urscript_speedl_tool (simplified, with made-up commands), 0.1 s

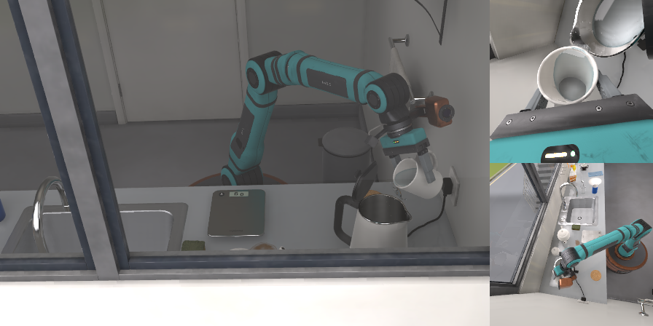R 366 925 1202, 31 86 -42, -54 52 66, 77. Camera 1216, -4 58 82, 100 6 0

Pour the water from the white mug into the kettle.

speedl(in_tool([0.009, -0.017, -0.019, -0.01, -0.36, 0.48]), a=5)
rq_move(99)
